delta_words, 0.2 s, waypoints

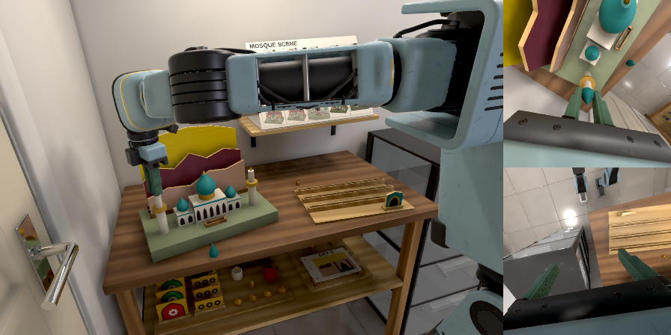R 544 234 865, 0 100 0, -96 0 -28, 110. L -259 344 665, 1 100 0, 66 -1 -75, 21. Base. Camera 513, -2 41 91, 100 5 0

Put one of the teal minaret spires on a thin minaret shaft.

R right 0 L down 3 tipaway 0 close 21 B500500500
